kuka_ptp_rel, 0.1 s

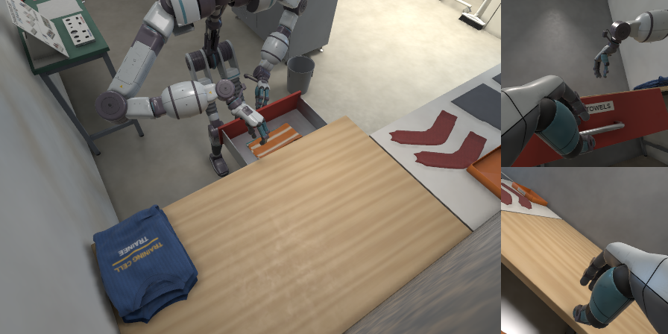R joints 67 56 -76 138 6 -68 71, 560 -93 914, 29 8 -95, 91 27 31, 40, tips 21 28 153, 30 88 155, 6 88 155. L joints -16 50 -48 112 -130 -54 163, 217 121 706, 63 -56 -53, -65 -2 -76, 30, tips 21 -33 153, 30 -83 154, 6 -84 154. Torso joints 490. Base. Camera 1301 -560 1971, -49 28 -83, 50 87 0

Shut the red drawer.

R: GRIP(40.0)
L: PTP_REL {A1 0.56, A2 -0.54, A3 -0.05, A4 -0.30, A5 0.06, A6 0.52, A7 -0.02}
L: GRIP(30.2)
